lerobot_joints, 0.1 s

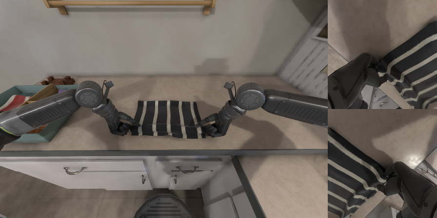R joints 105 63 -103 121 104 -68 146, 384 -157 38, 4 84 -54, 1 -54 -84, 5, tips 15 33 125, 16 61 126, 7 43 73, -10 40 65, -22 40 57. L joints 81 57 -74 120 96 -80 150, 389 125 39, 0 -84 -54, -4 -54 84, 5, tips 15 -32 124, 16 -61 125, 7 -44 73, -10 -40 65, -21 -39 59. Torso joints 306. Base. Head 0 42. Camera 90 0 436, 72 0 -69, 0 -100 0
{"right_j1.pos": 104.6, "right_j2.pos": 63.1, "right_j3.pos": -102.8, "right_j4.pos": 121.5, "right_j5.pos": 103.7, "right_j6.pos": -67.9, "right_j7.pos": 146.3, "right_grip.pos": 5, "right_thumb_x.pos": 15.2, "right_thumb_y.pos": 32.7, "right_thumb_z.pos": 124.7, "right_index_x.pos": 15.7, "right_index_y.pos": 61.2, "right_index_z.pos": 125.8, "right_middle_x.pos": 6.6, "right_middle_y.pos": 43.5, "right_middle_z.pos": 73.2, "right_ring_x.pos": -10.2, "right_ring_y.pos": 40.0, "right_ring_z.pos": 64.9, "right_little_x.pos": -21.6, "right_little_y.pos": 39.7, "right_little_z.pos": 56.6, "left_j1.pos": 80.7, "left_j2.pos": 57.0, "left_j3.pos": -74.2, "left_j4.pos": 119.7, "left_j5.pos": 96.5, "left_j6.pos": -80.1, "left_j7.pos": 150.0, "left_grip.pos": 6, "left_thumb_x.pos": 15.1, "left_thumb_y.pos": -32.2, "left_thumb_z.pos": 124.4, "left_index_x.pos": 15.6, "left_index_y.pos": -61.4, "left_index_z.pos": 125.4, "left_middle_x.pos": 6.6, "left_middle_y.pos": -43.7, "left_middle_z.pos": 73.0, "left_ring_x.pos": -9.9, "left_ring_y.pos": -40.0, "left_ring_z.pos": 64.9, "left_little_x.pos": -21.3, "left_little_y.pos": -39.4, "left_little_z.pos": 58.7, "t1.pos": 306.1, "forward.pos": 0.0, "left.pos": 0.0, "turn_left.pos": 0.0, "pan.pos": 0.1, "tilt.pos": 42.0}

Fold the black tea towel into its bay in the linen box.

{"right_j1.pos": 104.6, "right_j2.pos": 63.5, "right_j3.pos": -102.7, "right_j4.pos": 121.7, "right_j5.pos": 103.7, "right_j6.pos": -68.0, "right_j7.pos": 146.1, "right_grip.pos": 11, "right_thumb_x.pos": 15.1, "right_thumb_y.pos": 28.2, "right_thumb_z.pos": 124.6, "right_index_x.pos": 14.8, "right_index_y.pos": 65.8, "right_index_z.pos": 125.8, "right_middle_x.pos": 6.6, "right_middle_y.pos": 43.2, "right_middle_z.pos": 74.7, "right_ring_x.pos": -10.4, "right_ring_y.pos": 40.2, "right_ring_z.pos": 65.5, "right_little_x.pos": -21.4, "right_little_y.pos": 39.8, "right_little_z.pos": 58.4, "left_j1.pos": 80.6, "left_j2.pos": 57.5, "left_j3.pos": -74.1, "left_j4.pos": 119.9, "left_j5.pos": 96.6, "left_j6.pos": -80.1, "left_j7.pos": 149.7, "left_grip.pos": 11, "left_thumb_x.pos": 15.1, "left_thumb_y.pos": -28.1, "left_thumb_z.pos": 124.3, "left_index_x.pos": 14.7, "left_index_y.pos": -65.0, "left_index_z.pos": 125.3, "left_middle_x.pos": 6.6, "left_middle_y.pos": -43.7, "left_middle_z.pos": 73.2, "left_ring_x.pos": -9.9, "left_ring_y.pos": -40.2, "left_ring_z.pos": 65.4, "left_little_x.pos": -21.0, "left_little_y.pos": -39.4, "left_little_z.pos": 58.8, "t1.pos": 306.1, "forward.pos": 0.0, "left.pos": 0.1, "turn_left.pos": 0.0, "pan.pos": 0.1, "tilt.pos": 42.0}
